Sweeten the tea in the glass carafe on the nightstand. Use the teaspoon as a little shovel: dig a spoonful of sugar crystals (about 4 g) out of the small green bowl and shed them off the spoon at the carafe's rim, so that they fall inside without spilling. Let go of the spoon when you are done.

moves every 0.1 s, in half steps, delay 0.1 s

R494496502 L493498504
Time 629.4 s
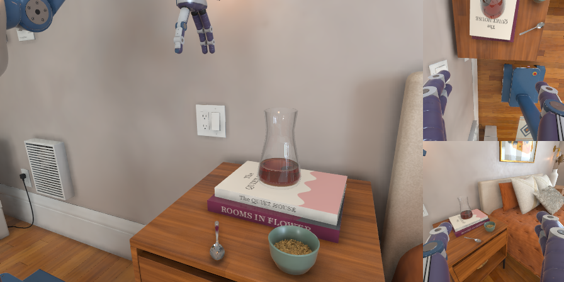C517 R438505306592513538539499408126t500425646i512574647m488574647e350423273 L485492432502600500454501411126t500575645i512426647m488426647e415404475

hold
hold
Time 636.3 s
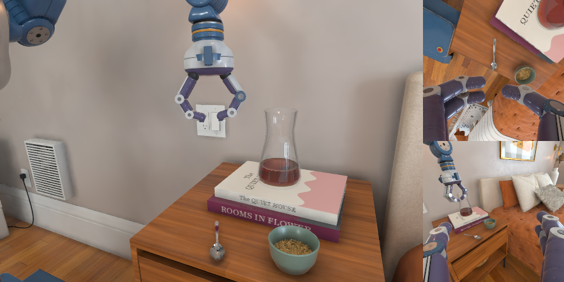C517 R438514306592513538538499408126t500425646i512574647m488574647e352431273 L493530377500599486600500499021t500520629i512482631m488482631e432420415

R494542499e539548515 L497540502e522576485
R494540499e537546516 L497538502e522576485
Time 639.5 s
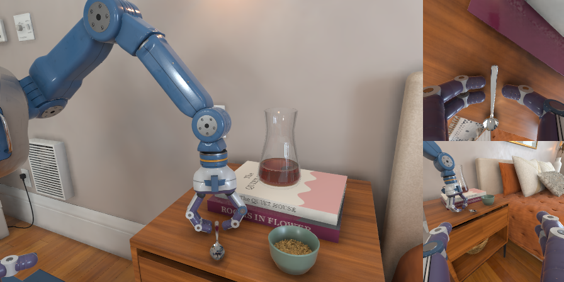C517 R438560306592513538538499408126t500425646i512574647m488574647e352477274 L494590379500599486600500500021t500520629i512482630m488481631e437475414

L497508502
Li500499502
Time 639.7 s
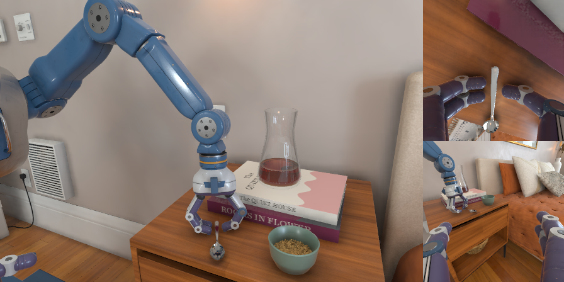C517 R438560306592513538538499408126t500425646i512574647m488574647e352477274 L494591379501599486600499500021t500520629i512482629m488482631e438475414

Li500499503
hold
L498504501t500495501i500502503m500505500
L498502501i500503502
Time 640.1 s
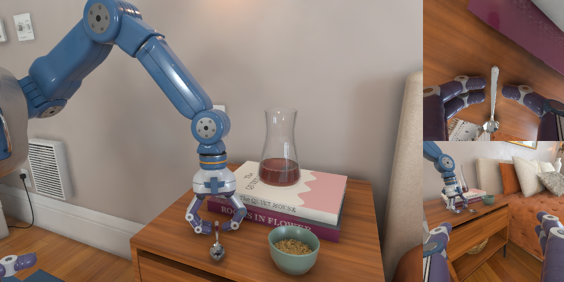C517 R438560306592513538538499408126t500425646i512574647m488574647e352477274 L494591379501599486600499500020t500520629i512482629m488482631e438475414

L498500501m500505500
L498500501t500497500i500503501m500505500
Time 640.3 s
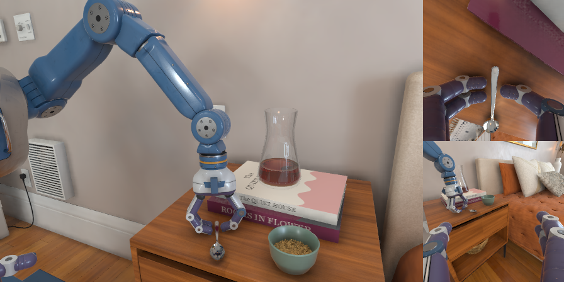C517 R438560306592513538538499408126t500425646i512574647m488574647e352477274 L494591379501599487600499500015t500516630i512483629m488485631e438475414

Lt500497500i500503501m500505500
R496498498 Lt500497500i500503501m500505500
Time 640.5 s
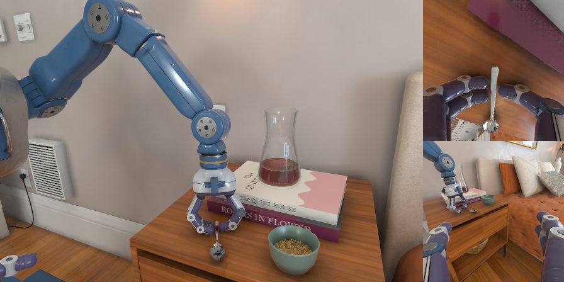C517 R438560306592513538538499408126t500425646i512574647m488574647e352477274 L494591379501599487600499500011t500515630i512485629m488487631e437475414

Lt500497500i500503501m500505500
Lt500496500i500503501m500505500
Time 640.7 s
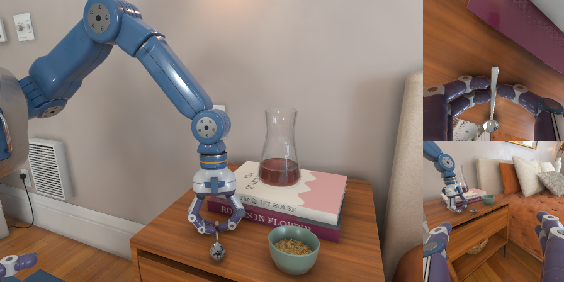C517 R438560306592513538538499408126t500425646i512574647m488574647e352477274 L494591379501599486600499500008t500513630i512487629m488489631e437475414

Lt500501500i500504501m500500499
L497500502i500504501m500499500
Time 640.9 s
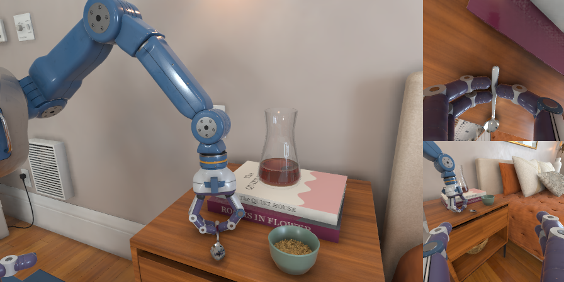C517 R438560305592513538538499408126t500425646i512574647m488574647e352477273 L494590379501599486600499500004t500512630i512489630m488492631e437475414

Lt500499499i500499501m500502499
Lt500496498i500499500m500504499
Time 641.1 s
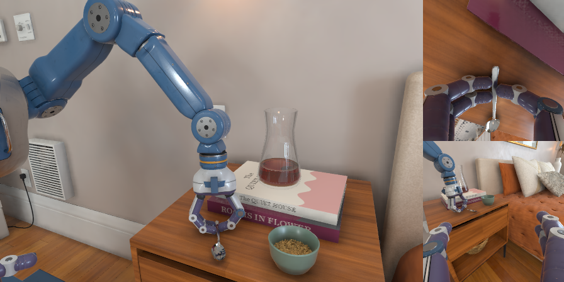C517 R438560305592513538538499408126t500425646i512574647m488574647e352477273 L494590379501599486600499500004t500513630i512491630m488492630e437475414

hold
hold
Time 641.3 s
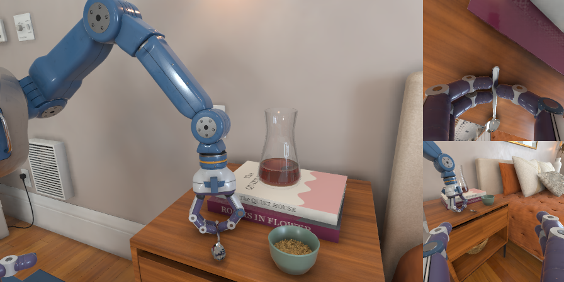C517 R438560305592513538538499408126t500425646i512574647m488574647e352477273 L494590379501599486600499500003t500512629i512491630m488492630e437475414

L498492501
L501482502502502499500i500501500
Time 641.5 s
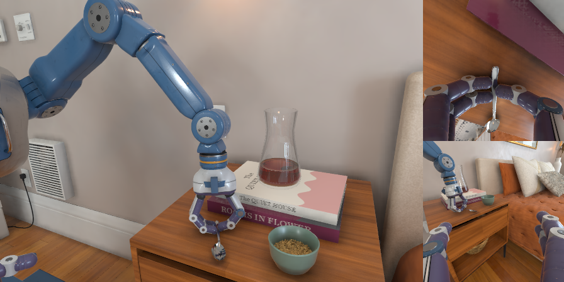C517 R438560305592513538538499408126t500425646i512574647m488574647e352477273 L494590379501599486600499500002t500511629i512490629m488493630e437475414

L507464500505504497500
L513446501511508495500
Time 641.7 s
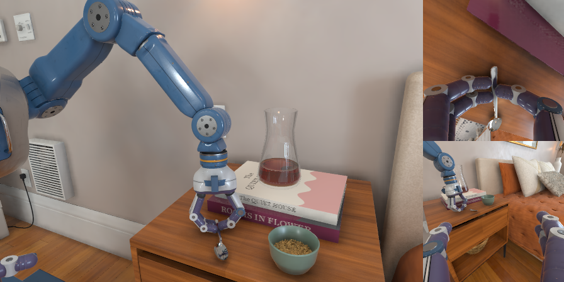C517 R438560305592513538538499408126t500425646i512574647m488574647e352477273 L494589379501599487600499499002t500511629i512490630m488493630e437474414

L524438503520512494500t500497499m500503499
L535438505528514491500
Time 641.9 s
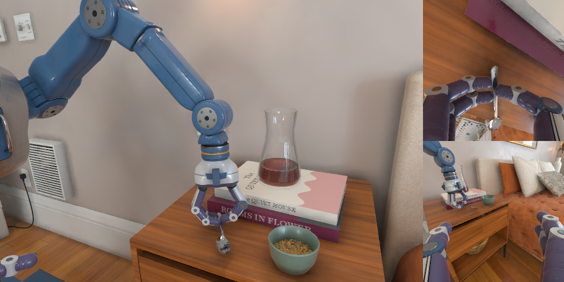C517 R438560306592513538538499408126t500425646i512574647m488574647e352477273 L496584379502600490600497496002t500511629i512490630m488493630e435472413

L539444507531512489500
L536450507531510486500
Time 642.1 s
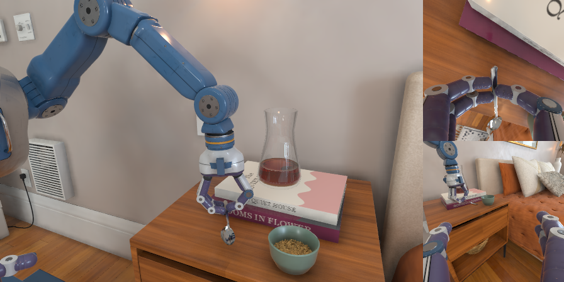C517 R438560306592513538538499408126t500425646i512574647m488574647e352477273 L500577380505600500599495490001t500511630i512490630m488494630e434472411

L538450506533510485500
L537450504534508482500
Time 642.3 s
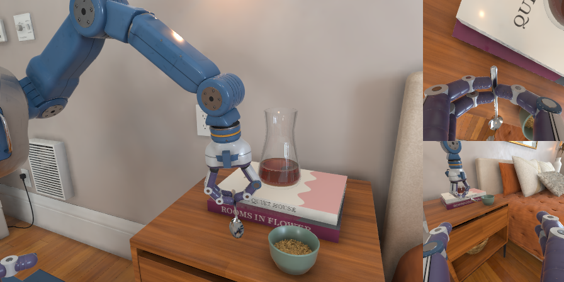C517 R438560305592513538538499408126t500425646i512574647m488574647e352477273 L504573381508599508599493487001t500511630i512490630m488494630e433472408

L536452502533506480500t500497498i500502499
L533452499531504479500
